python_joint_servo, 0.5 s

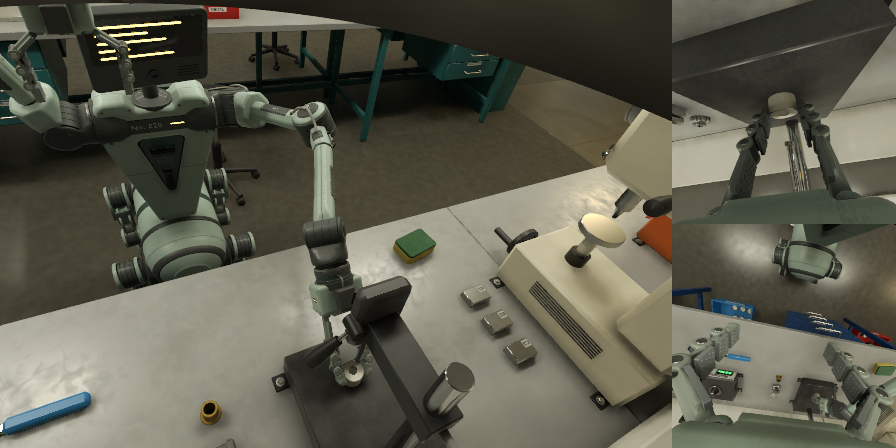R joints 165 20 -122 71 -26 115 -134, 392 -109 370, 0 0 -100, 0 100 0, 116. L joints 112 21 -119 50 -83 48 -149, 884 200 78, 71 -1 -70, 2 100 0, 37. Torso joints 225. Camera 1101 -35 736, -59 39 -71, 43 89 13
right.servo_j([2.873, 0.346, -2.121, 1.240, -0.455, 2.012, -2.343])
right.gripper.move(0.116)
left.servo_j([1.958, 0.360, -2.078, 0.870, -1.442, 0.830, -2.593])
left.gripper.move(0.037)
torso.move(0.225)

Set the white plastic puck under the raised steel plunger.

right.servo_j([2.872, 0.346, -2.120, 1.239, -0.455, 2.012, -2.343])
left.servo_j([1.951, 0.357, -2.075, 0.859, -1.436, 0.833, -2.605])
left.gripper.move(0.062)
